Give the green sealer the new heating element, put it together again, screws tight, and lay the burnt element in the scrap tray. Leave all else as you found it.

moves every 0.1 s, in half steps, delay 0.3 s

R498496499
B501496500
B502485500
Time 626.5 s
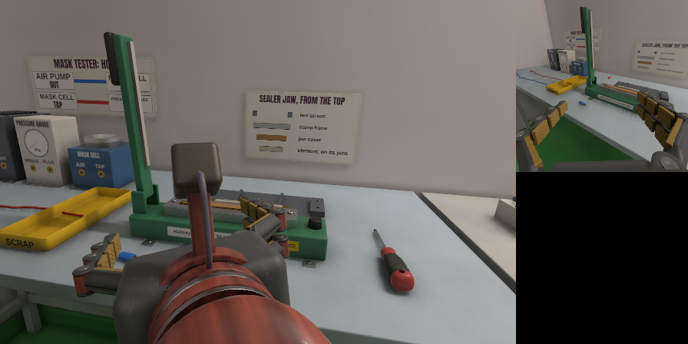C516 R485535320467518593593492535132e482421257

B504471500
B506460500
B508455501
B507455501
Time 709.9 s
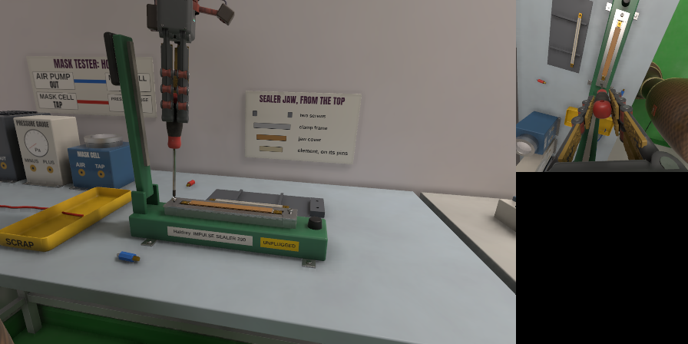C516 R468508380493600502503502400031e439385296

R494496493492626502500
R493496496490626503500
R493496498491626505500
R494498500491626505500
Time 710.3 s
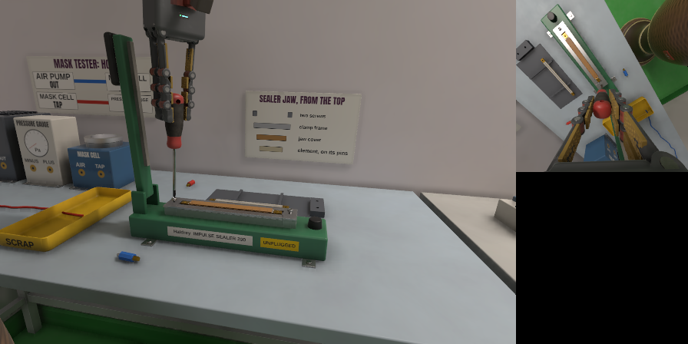C516 R468508379494600502424497436031e438384295

R494498500490626503500
R494496500490628503500
R494496502492628502500
R496496501492626502500
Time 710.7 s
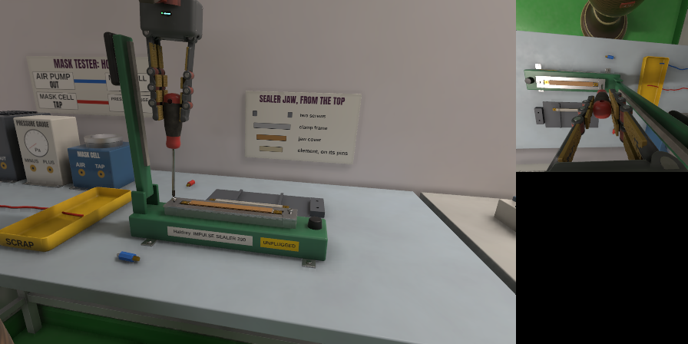C516 R466508379493600501402493519031e438384295

R497496503492626502500
R499496504490628503500
R501498504491628505500
R501498504493626504500
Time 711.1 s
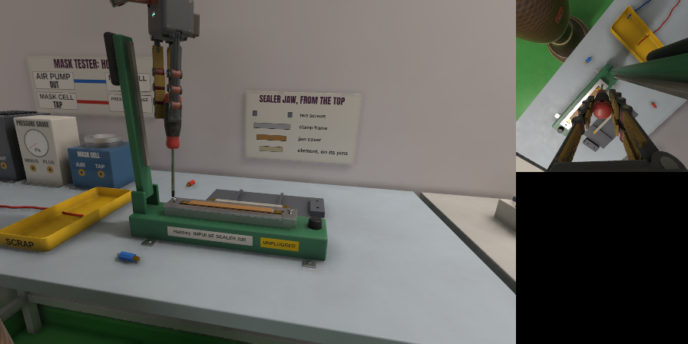C516 R465507380494600501454496589031e438384295

R502498501492626502500
R502496501492626502500
R504496501490628503500
R504498501492620502500
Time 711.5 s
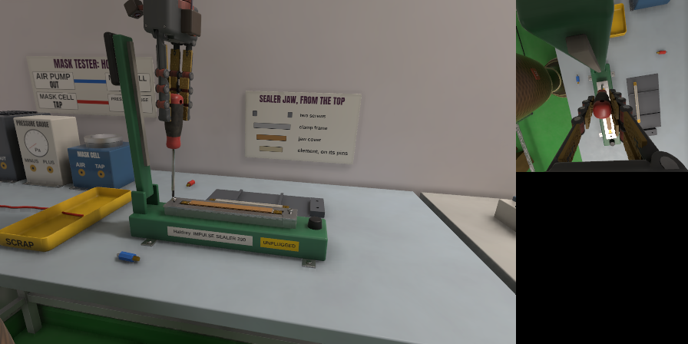C516 R466508382493600501540502591031e439384297

R504506499494578502500
R499510498498522501500
R497508497504458499500
R494504495506410498500
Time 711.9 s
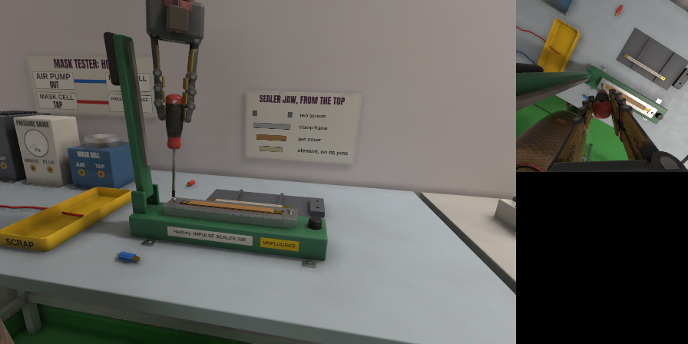C516 R467508382493600501595507530031e439384298

R492504494508386498500
R494504493507378496500
R493504492508378498500
R495504491508378498500
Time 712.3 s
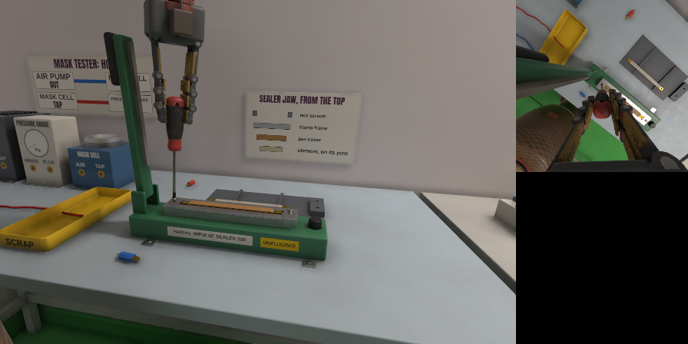C516 R466509382493600501579505561031e439384298

R497504490508378498500
R499504490508378498500
R499504490508378498500
R501504489506378498500
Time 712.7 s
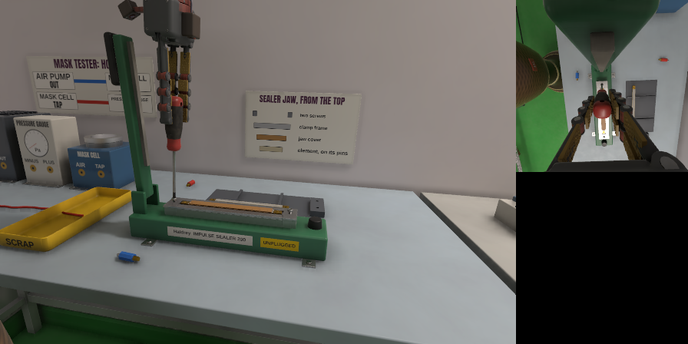C516 R465509381494600502507499600031e438384297

R502504491506378498500
R503504491505378496500
R503504491507378496500
R504504493507378496500
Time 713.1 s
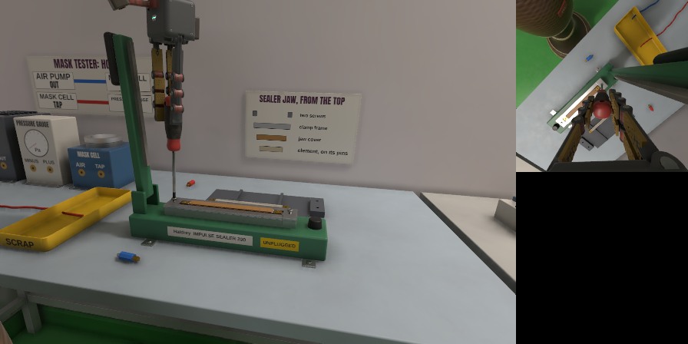C516 R466509380494600502430494571031e438384296

R505504494505378496500
R505504496505378496500
R505504496507378496500
R503504497507378496500
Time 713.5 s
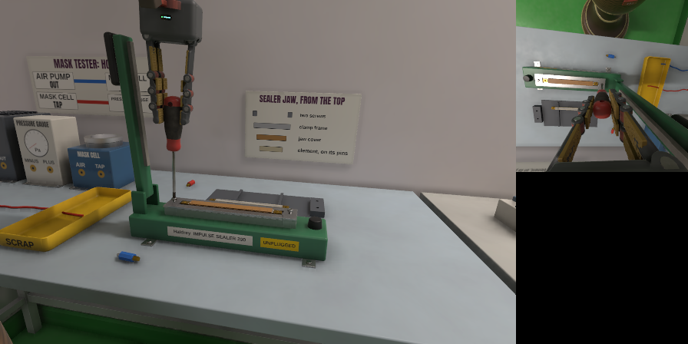C516 R467509379494600503400494495031e438384295

R504504499507378494500
R502504501507378494500
R502504501507378496500
R502504501507386496500
